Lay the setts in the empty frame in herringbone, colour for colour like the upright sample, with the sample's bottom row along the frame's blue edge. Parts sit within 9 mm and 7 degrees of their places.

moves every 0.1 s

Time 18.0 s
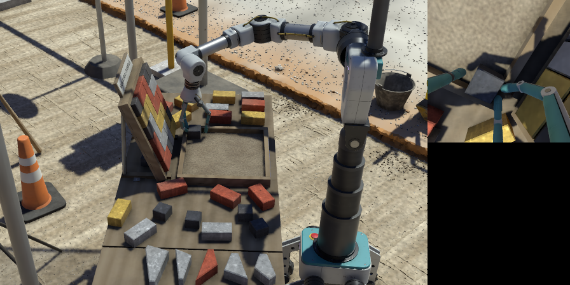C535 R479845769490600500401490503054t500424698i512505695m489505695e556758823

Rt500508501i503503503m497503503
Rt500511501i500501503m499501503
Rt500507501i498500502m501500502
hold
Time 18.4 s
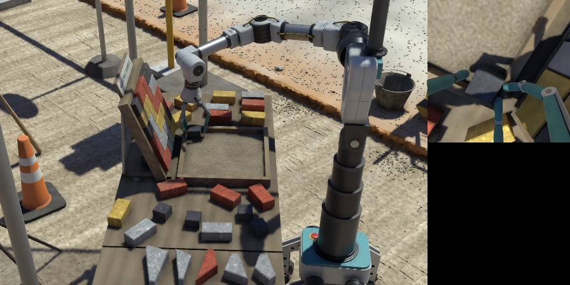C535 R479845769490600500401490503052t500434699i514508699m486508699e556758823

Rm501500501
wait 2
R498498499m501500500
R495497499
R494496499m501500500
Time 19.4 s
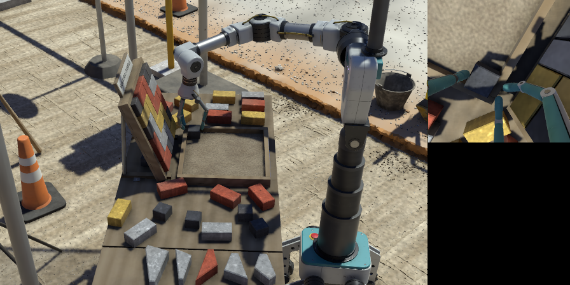C535 R477841769491600500401491504051t500434700i513508699m487508699e555757822

R527475476498522498500t500504499
R540486466498532496500t500501500e500492501
R545493462498536495500t500498500
R546499461498537495500
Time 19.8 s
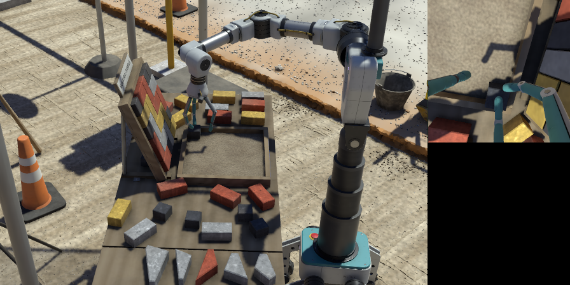C535 R489835758494600500407495537051t500436699i513508699m486508700e555753822

R545501462498536495500
R540502467499532496500
R533501472499527496500
R521500482499517497500
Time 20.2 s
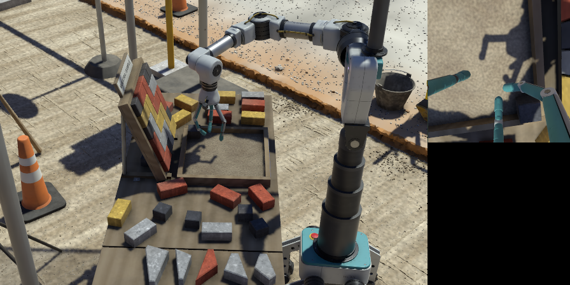C535 R501836749498600500424498565051t500435699i513508699m486508700e554754821

hold
R504499497500503499500
hold
R501499499
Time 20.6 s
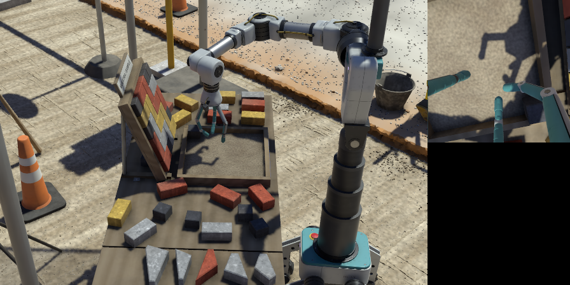C535 R503836747500600500429500570051t500435699i513508699m486508700e554754820

hold
B501502504
B504509516
B509520532
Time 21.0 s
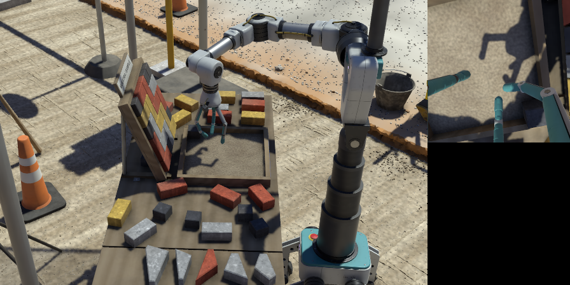C535 R503836745500600499428500569051t500435699i513508699m486508700e551754817

B514531549
B517539561
B518543569
B518544572
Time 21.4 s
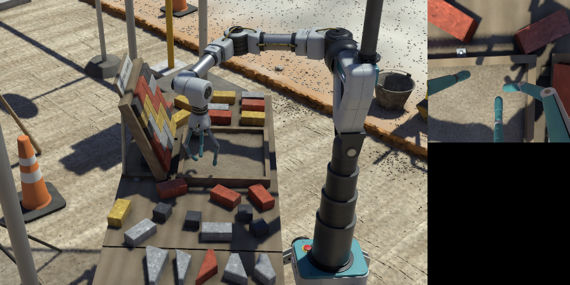C535 R493836701500600500416500554051t500435699i513508699m486508700e530754786

B518541570
B516536563
B513529551
B509520535
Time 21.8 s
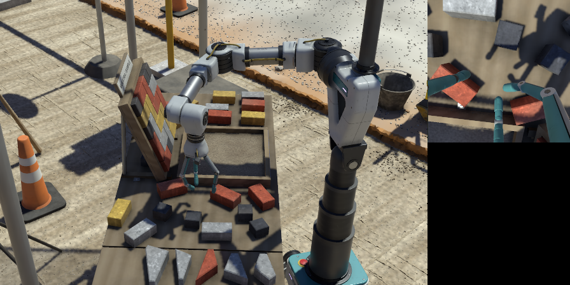C535 R492836663500600501408500540051t500435699i513508699m486508700e513754752

B505510517
hold
hold
hold
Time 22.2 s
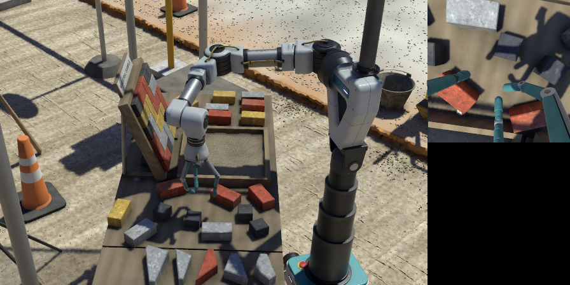C535 R492836660500600500408500538051t500435699i513508699m486508700e511754747

hold
hold
hold
hold
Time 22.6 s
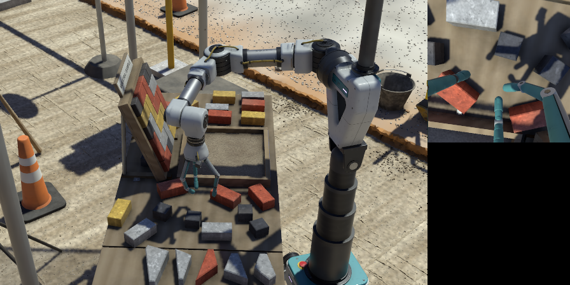C535 R492836660500600500408500538051t500435699i513508699m486508700e511754747

hold
hold
hold
R487499496
R472499492
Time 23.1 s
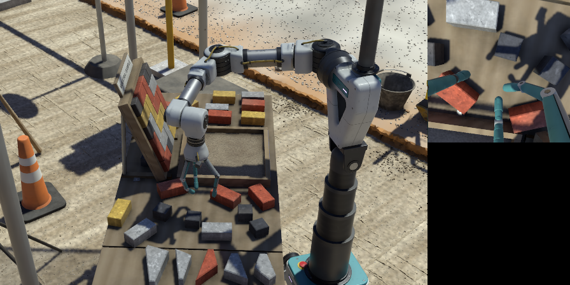C535 R491836660500600500408500538051t500435699i513508699m486508700e511754746

R453499488
R443499486
R437499485
R436499484
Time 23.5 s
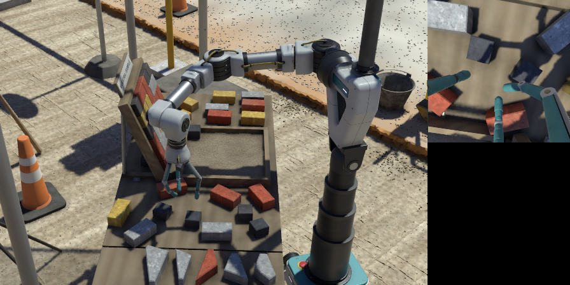C535 R474836656501600500408501538051t500435699i513508699m486508700e511755736

R442500485
R452499488
R470499492
hold
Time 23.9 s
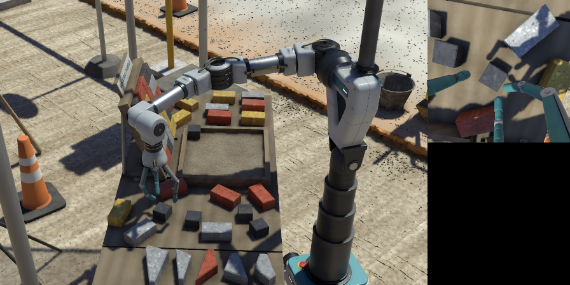C535 R457836652501600500408501538051t500435699i513508699m486508700e512755722

hold
R500499500
hold
hold
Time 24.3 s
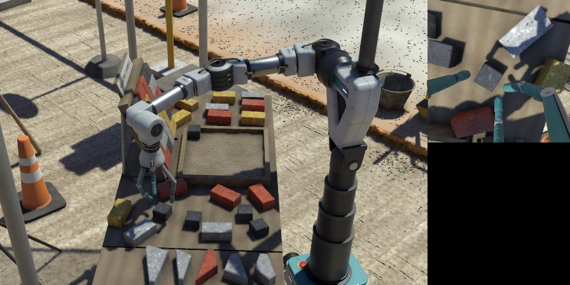C535 R456836651500600500408500538051t500435699i513508699m486508700e512755721

R501510500500502501500
R500521501500503501500
R500531501
R501532501500503500500
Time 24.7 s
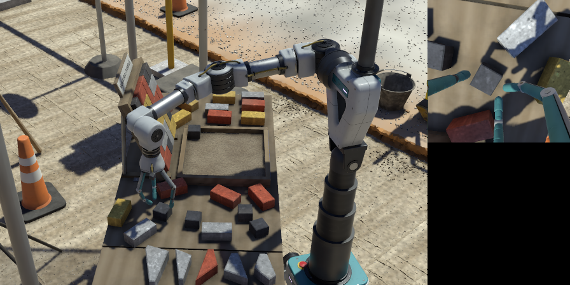C535 R455843652500600500409500540051t500435699i513508699m486508700e513758720

R501528500
R502521500
R502513499
hold
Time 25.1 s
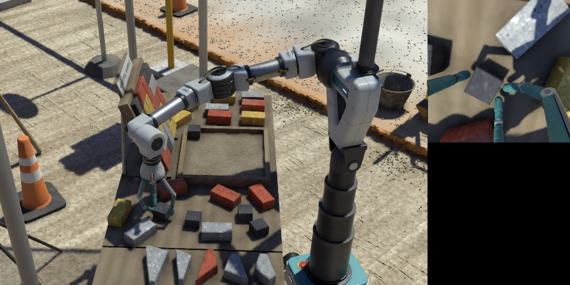C535 R455850652500600500409500542051t500435699i513508699m486508700e513762719

hold
hold
hold
Rt500521500i487493497m513493496
hold
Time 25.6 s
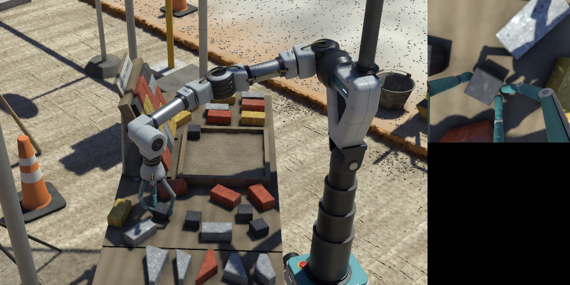C535 R456851652500600500409500542034t500446700i506505698m493505698e514762719

Rt500520499
Rt500521498i491491497m510491497
Ri489487495m511488496
Ri489484493m511485494
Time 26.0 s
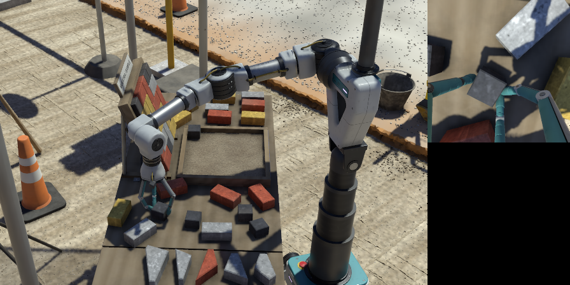C535 R455851652500600500409500542032t500448700i505506699m495506699e513762719

R501499500i489482492m512482492
Ri489480492m511481492
Ri490480492m510480492
hold
